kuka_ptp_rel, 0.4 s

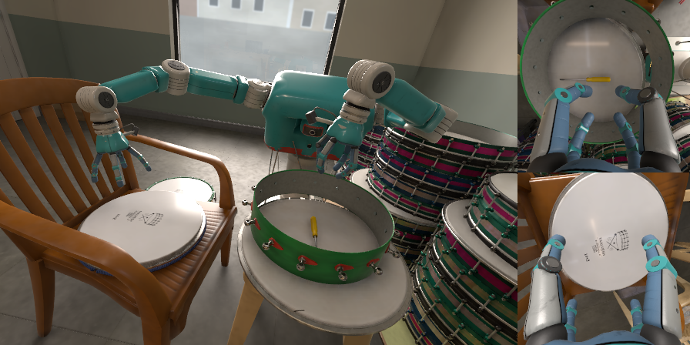R joints 99 86 -92 55 120 -81 -45, 565 -584 587, 1 17 -99, 84 52 10, 126, tips 0 -73 123, 72 0 123, 0 72 123, -72 0 123. L joints 115 28 -56 66 -89 102 -70, 581 1 721, 0 -14 -99, -71 -70 9, 48, tips 0 31 123, 30 0 123, 0 -30 123, -30 0 123. Torso joints 72. Camera 1123 -128 959, -88 -7 -46, -14 98 11

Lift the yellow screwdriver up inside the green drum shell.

R: PTP_REL {A1 2.09, A2 0.19, A3 -6.14, A4 -3.69, A5 0.77, A6 0.80, A7 -6.78}
L: PTP_REL {A1 -0.10, A2 0.04, A3 -0.01, A4 0.14, A5 -0.01, A6 -0.05, A7 0.06}
L: GRIP(47.7)
